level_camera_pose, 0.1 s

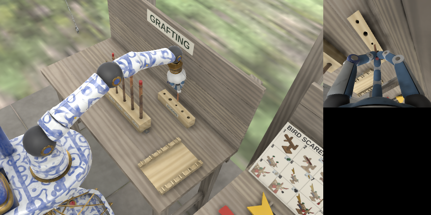R 131 1125 1031, 16 98 13, 92 -10 -39, 2, tips 0 -9 146, 7 4 146, -8 5 146. Base. Camera 2067, 3 78 63, 100 -4 0
R533781508516598513592490461002t500500500i500500500m500500500 B500500500

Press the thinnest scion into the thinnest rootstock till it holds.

R532780508516598512592490461011t500518489i478488483m522487483
